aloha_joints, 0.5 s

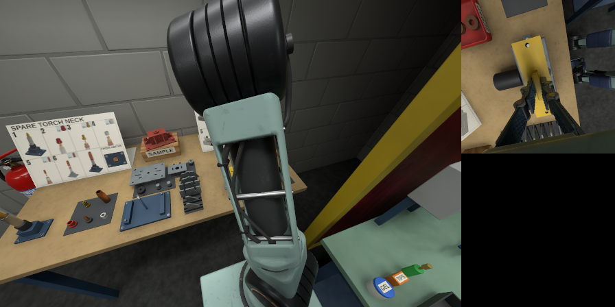R joints -36 20 -61 116 22 56 54, 421 -106 994, 1 0 -100, -100 -2 -1, 13. Torso joints 336. Base. Camera 0 111 1478, 71 -22 -67, -29 -96 0
[-0.637, 0.351, -1.058, 2.020, 0.376, 0.974, 0.941, 0.09, 0.336, 0.000, 0.000, 0.000]

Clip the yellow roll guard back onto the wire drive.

[-0.605, 0.383, -1.027, 2.038, 0.414, 0.937, 0.914, 0.00, 0.336, 0.000, 0.000, 0.000]
